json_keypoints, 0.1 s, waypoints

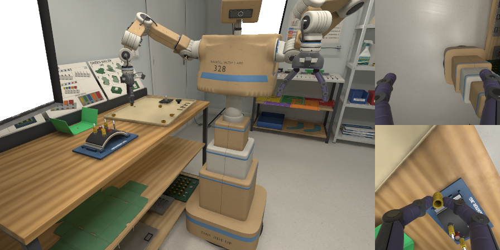R 381 -452 175, 0 0 -100, 63 78 0, 10, tips 0 -13 145, 0 13 146. L 389 332 285, 0 0 -100, 0 -100 0, 126, tips 0 75 146, 0 -74 147. Base. Camera 1233 301 485, -83 -41 -38, -44 90 -2
{"right": {"points": [381.3, -451.9, 294.5, 371.7, -463.9, 174.6, 390.9, -440.4, 174.5], "thumb": [0.0, -13.5, 145.2], "index": [0.0, 13.5, 145.6]}, "left": {"points": [388.8, 332.4, 405.0, 388.7, 259.3, 285.0, 388.6, 405.4, 284.9], "thumb": [0.0, 74.6, 146.0], "index": [0.0, -74.0, 146.6]}, "base": [0.0, 0.0, 0.000]}

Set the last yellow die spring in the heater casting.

{"right": {"points": [381.7, -452.2, 294.4, 375.0, -459.8, 174.4, 387.6, -444.2, 174.4], "thumb": [0.0, -2.7, 140.6], "index": [0.0, -3.4, 138.3]}, "left": {"points": [389.2, 332.5, 404.6, 389.1, 259.3, 284.7, 389.0, 405.4, 284.5]}, "base": [55.2, -0.1, 0.000]}
